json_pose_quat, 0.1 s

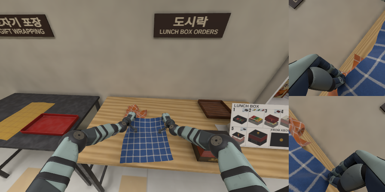R 748 -103 73, 56 13 -82, 80 18 58, 0, tips 11 30 103, 16 34 102, 3 35 104, -11 38 102. L 745 123 72, 55 -14 -82, -80 20 -57, 0, tips 12 -36 104, 16 -42 105, 2 -39 106, -10 -39 102. Base. Camera 145 6 695, 83 5 -56, 7 -100 0
{"right": {"position": [0.748, -0.103, 0.073], "rotation": [0.188, 0.597, 0.743, 0.237], "gripper": 0.000, "thumb": [0.011, 0.030, 0.103], "index": [0.016, 0.034, 0.102], "middle": [0.003, 0.035, 0.104], "ring": [-0.011, 0.038, 0.102]}, "left": {"position": [0.745, 0.123, 0.072], "rotation": [0.181, -0.586, 0.754, -0.234], "gripper": 0.000, "thumb": [0.012, -0.036, 0.104], "index": [0.016, -0.042, 0.105], "middle": [0.002, -0.039, 0.106], "ring": [-0.010, -0.039, 0.102]}, "base": [0.000, 0.000, 0.000]}

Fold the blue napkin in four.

{"right": {"position": [0.748, -0.102, 0.073], "thumb": [0.014, 0.039, 0.100], "index": [0.017, 0.030, 0.101], "middle": [0.004, 0.034, 0.103]}, "left": {"thumb": [0.015, -0.050, 0.098], "index": [0.016, -0.031, 0.101], "middle": [0.004, -0.034, 0.103]}}
